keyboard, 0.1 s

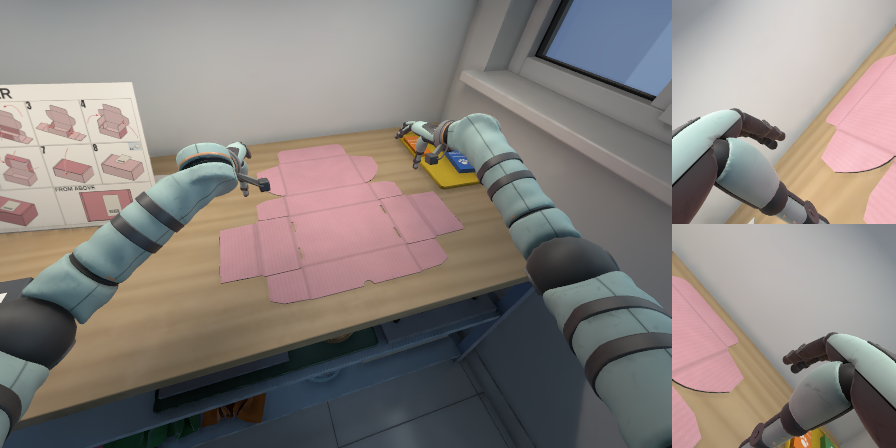R 195 372 627, -19 91 38, -40 -42 81, 81, tips 13 -8 104, 18 87 105, 3 87 105. L -194 372 512, -4 91 42, 10 42 -90, 81, tips 13 8 104, 18 -87 105, 3 -87 105. Base. Head -7 33. Camera 1283, 2 72 69, 100 -3 0

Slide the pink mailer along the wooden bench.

R> f12 L> f12
